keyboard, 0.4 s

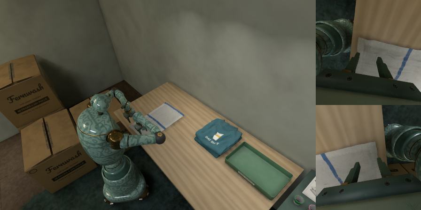R -325 1326 1118, 3 100 3, -80 4 -59, 50. L -449 1327 1285, 3 100 3, 81 -5 59, 50. Base. Camera 1428, -10 67 74, 99 14 0

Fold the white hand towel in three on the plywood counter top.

R> a12 f44 s13 q1 L> a19 f42 s12 q1
